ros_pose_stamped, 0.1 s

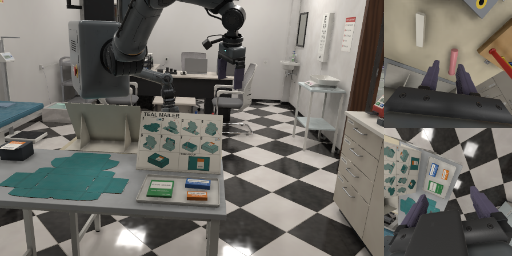R 374 -359 516, 12 19 -97, 2 -98 -19, 94. L 491 413 116, 7 -27 -96, 99 -9 9, 38. Base. Camera -249 -1339 681, 43 86 -28, 90 -43 4
right_pose: {position: {x: 0.3741, y: -0.3585, z: 0.5163}, orientation: {x: -0.993, y: -0.004, z: -0.062, w: 0.095}}
right_gripper: {position: 0.0940}
left_pose: {position: {x: 0.4911, y: 0.4134, z: 0.1156}, orientation: {x: 0.734, y: 0.665, z: -0.068, w: 0.124}}
left_gripper: {position: 0.0376}
base: {forward: 0.0000, left: 0.0000, turn_left: 0.000}

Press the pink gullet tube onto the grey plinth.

right_pose: {position: {x: 0.3742, y: -0.3587, z: 0.5165}, orientation: {x: -0.993, y: -0.004, z: -0.063, w: 0.096}}
left_pose: {position: {x: 0.5125, y: 0.3842, z: 0.1075}, orientation: {x: 0.695, y: 0.691, z: -0.131, w: 0.149}}
